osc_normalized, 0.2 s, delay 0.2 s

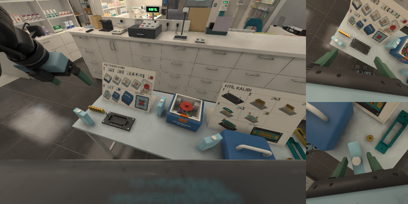R 148 -696 110, 29 15 -95, 47 -88 0, 58. L 405 299 395, 42 0 -91, -1 -100 0, 110. Base. Head 0 47. Camera 93 0 620, 68 0 -73, 0 -100 0

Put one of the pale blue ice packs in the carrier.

[-0.005, -0.001, 0.004, 0.000, 0.000, 0.000, 0.65, 0.000, 0.000, 0.000, 0.000, 0.000, 0.000, -1.00, 0.000, 0.000, 0.000, 0.000, 0.000]
